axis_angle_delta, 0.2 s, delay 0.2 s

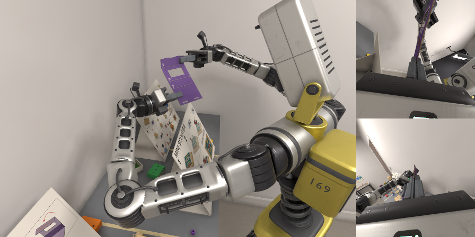R 514 58 489, -1 100 0, 99 1 -14, 1. L 422 144 391, 0 -100 0, -67 -1 74, 1. Base. Camera -128 605 710, 66 -56 -50, -63 -77 3

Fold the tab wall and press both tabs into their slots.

right position: -0.2 0.0 -0.1; rotation: 0.00 -1.00 0.00 25.1; gripper: 0.1
left position: 0.2 0.1 0.2; rotation: -0.05 1.00 0.01 5.8; gripper: 0.0
base: 0.0 0.0 0.0
